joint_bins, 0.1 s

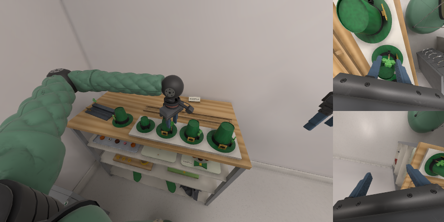R joints 95 82 -78 127 -80 103 -159, 551 -455 216, 0 0 -100, -42 91 0, 89. L joints 90 44 -86 135 89 -92 148, 531 91 105, 4 -1 -100, -84 55 -4, 35. Torso joints 585. Base. Head 14 39. Camera 143 18 514, 74 19 -64, 25 -97 0

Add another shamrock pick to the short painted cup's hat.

128 128 128 128 128 128 128 207 127 128 127 128 126 129 128 73 128 128 128 128 128 128
